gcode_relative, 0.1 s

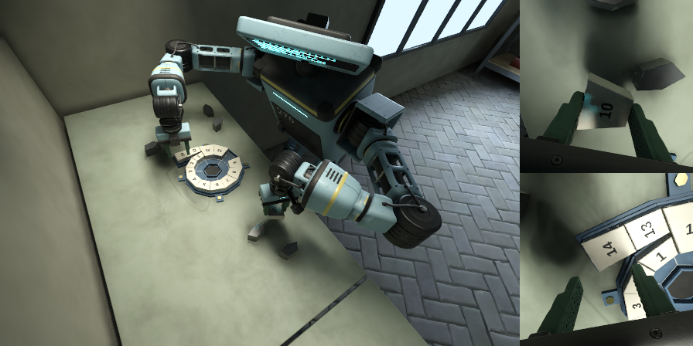R 522 -201 74, 0 1 -100, -91 40 0, 56. L 408 215 90, 1 0 -100, 90 -43 0, 51. Base. Camera 746 449 768, -46 -43 -78, -75 65 8

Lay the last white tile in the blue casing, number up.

T1 G91 G1 X0.0 Y0.0 Z0.0 A0.0 B0.0 C0.0 S55.9
T2 G91 G1 X-5.0 Y-28.2 Z0.0 A-0.1 B0.1 C2.8 S41.5
